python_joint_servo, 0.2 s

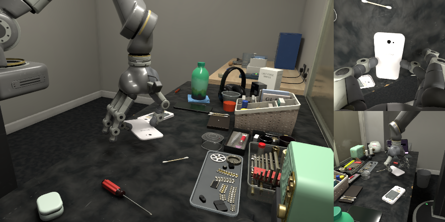R joints 32 45 -63 120 40 59 73, 124 -458 807, 1 -1 -100, -80 59 -2, 56, tips 0 -42 166, 30 95 176, 0 37 164, -30 95 176. Torso joints 668. Camera -440 -765 1089, 87 35 -34, 39 -92 4
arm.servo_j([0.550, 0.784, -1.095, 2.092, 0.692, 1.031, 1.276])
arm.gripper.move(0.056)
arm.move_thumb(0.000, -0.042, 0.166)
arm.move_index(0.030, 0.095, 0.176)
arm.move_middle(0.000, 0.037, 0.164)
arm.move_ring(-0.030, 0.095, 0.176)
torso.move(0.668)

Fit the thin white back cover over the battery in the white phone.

arm.servo_j([0.434, 0.831, -1.155, 2.100, 0.732, 1.081, 1.515])
arm.gripper.move(0.041)
arm.move_thumb(0.000, -0.035, 0.164)
arm.move_middle(0.000, 0.028, 0.161)
